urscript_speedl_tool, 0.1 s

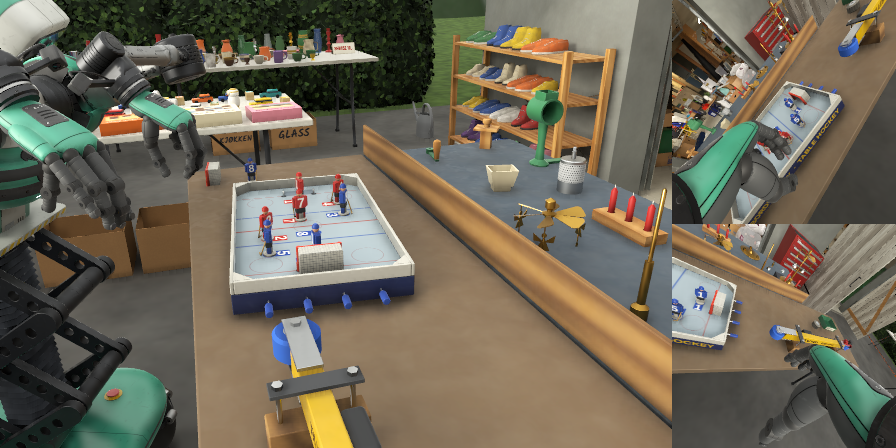R -319 241 638, -1 100 0, 94 1 -34, 96, tips 15 -12 123, 21 106 124, 4 106 125, -13 107 122, -28 104 102. L -288 283 928, 3 100 4, -98 3 18, 28, tips 15 -25 124, 23 -68 125, 7 -68 125, -10 -40 66, -22 -39 60. Base. Camera 468, -1 39 92, 100 3 0

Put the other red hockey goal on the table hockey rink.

speedl(in_tool([0.000, 0.000, 0.000, 0.00, 0.00, 0.00]), a=5) # right
rq_move(0) # right
set_thumb([0.000, 0.000, 0.000]) # right
set_index([0.000, 0.000, 0.000]) # right
set_middle([0.000, 0.000, 0.000]) # right
set_ring([0.000, 0.000, 0.000]) # right
set_little([0.000, 0.000, 0.000]) # right
speedl(in_tool([-0.065, -0.026, 0.016, 0.00, 0.00, 0.09]), a=5) # left
rq_move(150) # left
set_thumb([0.000, 0.050, 0.000]) # left
set_index([0.000, -0.055, 0.000]) # left
set_middle([0.000, -0.055, 0.000]) # left
set_ring([0.000, 0.000, 0.000]) # left
set_little([0.000, 0.000, 0.000]) # left
set_base([0.000, 0.000, 0.00])
